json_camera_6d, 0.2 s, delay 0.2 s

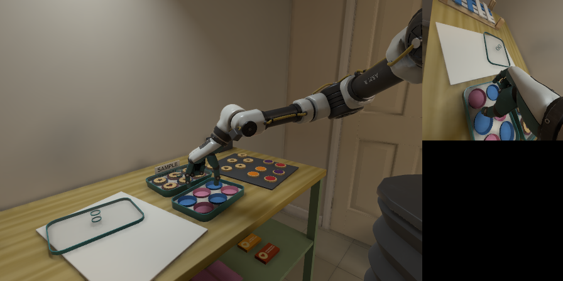R -27 131 708, 3 97 26, -99 6 -10, 46, tips 14 5 125, 15 88 126, 6 43 71, -10 41 63, -21 40 57. Base. Camera 411, -3 -97 -26
{"arm": {"position": [-0.027, 0.131, 0.708], "rotation": [0.112, 0.256, -0.960, -0.993, 0.056, -0.101], "gripper": 0.046, "thumb": [0.014, 0.005, 0.125], "index": [0.015, 0.088, 0.126], "middle": [0.006, 0.043, 0.071], "ring": [-0.010, 0.041, 0.063], "little": [-0.021, 0.040, 0.057]}, "base": [0.000, 0.000, 0.000]}

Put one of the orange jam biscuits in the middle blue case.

{"arm": {"position": [-0.028, 0.117, 0.704], "rotation": [0.112, 0.251, -0.961, -0.993, 0.057, -0.101], "gripper": 0.046, "thumb": [0.014, 0.005, 0.125], "index": [0.015, 0.089, 0.126], "middle": [0.006, 0.043, 0.074], "ring": [-0.010, 0.040, 0.066], "little": [-0.021, 0.039, 0.059]}, "base": [0.000, 0.000, 0.000]}
